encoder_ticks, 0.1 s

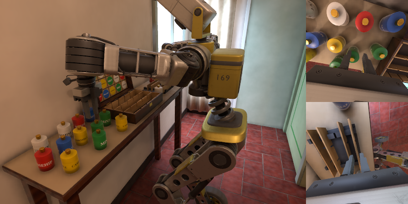R joints 120 86 -124 127 -90 86 -49, 321 -346 70, 0 0 -100, -100 1 0, 18. L joints 120 59 -124 112 -79 77 -134, 406 277 96, 0 0 -100, -1 -100 0, 34. Torso joints 318. Base. Camera -134 808 436, 41 -83 -39, -90 -43 -3
3413,3021,638,3489,1018,3022,1488,18,3411,2724,633,3323,1147,2925,529,34,318,0,0,2048

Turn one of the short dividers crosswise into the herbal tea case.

3412,3021,638,3490,1017,3021,1490,18,3411,2724,633,3323,1147,2925,529,34,318,0,0,2048
